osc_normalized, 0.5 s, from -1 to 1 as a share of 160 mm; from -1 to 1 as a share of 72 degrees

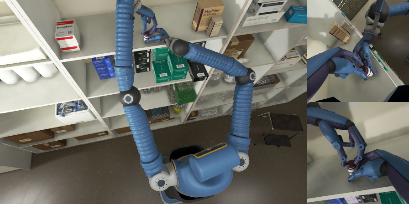R 749 169 1699, 37 82 -43, 93 -35 12, 29, tips 15 21 145, 24 66 142, 6 65 142, -9 36 58. L 757 173 1745, -1 5 -100, -8 100 5, 28, tips 15 -21 144, 25 -65 143, 6 -63 143, -9 -34 61. Camera -21 311 2400, 44 -11 -89, -21 -98 2

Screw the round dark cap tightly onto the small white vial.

[0.000, -0.003, 0.000, 0.000, 0.000, 0.000, 0.75, 0.000, 0.000, 0.000, 0.000, 0.000, 0.000, 0.000, 0.000, 0.000, 0.000, 0.000, 0.000, -0.008, -0.006, -0.004, 0.003, -0.004, 0.355, 0.34, 0.000, 0.034, -0.001, 0.001, -0.038, 0.000, -0.001, -0.039, 0.002, 0.000, 0.000, 0.000]
